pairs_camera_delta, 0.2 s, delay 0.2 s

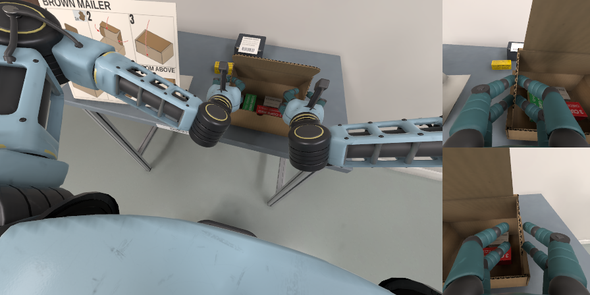R 220 -133 469, 28 -60 75, 95 29 -13, 21, tips 19 -19 131, 19 18 131, -19 19 131, -19 -18 132. L 29 -181 494, 24 -62 75, 97 19 -15, 0, tips 19 6 130, 19 -6 130, -19 -9 129, -19 3 129. Base. Head 14 60. Camera 1284, 0 -50 -87

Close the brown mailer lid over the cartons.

R: position x=-9 y=+15 z=-19 grip=+40 thumb thumb_x=+0 thumb_y=-24 thumb_z=+1 index index_x=+0 index_y=+24 index_z=+0 middle middle_x=+0 middle_y=+24 middle_z=+0 ring ring_x=+0 ring_y=-24 ring_z=+0 | L: position x=+0 y=+0 z=+1 rotation rx=+0.0 ry=+0.0 rz=+0.1 thumb thumb_x=+0 thumb_y=-24 thumb_z=-15 index index_x=+0 index_y=+37 index_z=-30 middle middle_x=+0 middle_y=+33 middle_z=-24 ring ring_x=+0 ring_y=-30 ring_z=-22 | base forward=+0 left=+0 turn_left=+0.0
